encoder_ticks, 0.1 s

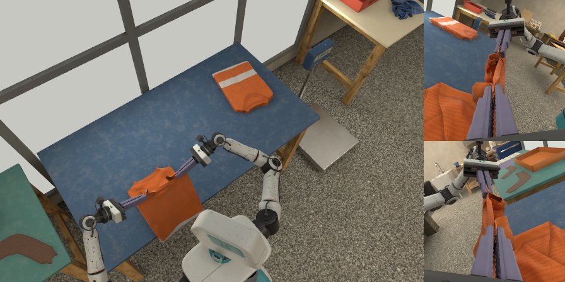R joints 66 50 -49 95 -49 66 -21, 481 -71 248, -1 95 -33, 84 -17 -51, 5. L joints 61 47 -38 88 -50 80 -24, 485 117 248, -6 -95 -32, -85 -12 51, 5. Torso joints 271. Base. Camera -83 217 1684, 37 -32 -87, -62 -79 3
2799,2615,1488,3134,1494,2804,1813,5,2739,2587,1617,3045,1479,2962,1774,5,271,0,0,2048

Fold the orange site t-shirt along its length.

2812,2584,1462,3068,1485,2823,1845,0,2758,2559,1588,2981,1462,2975,1797,1,271,0,0,2048
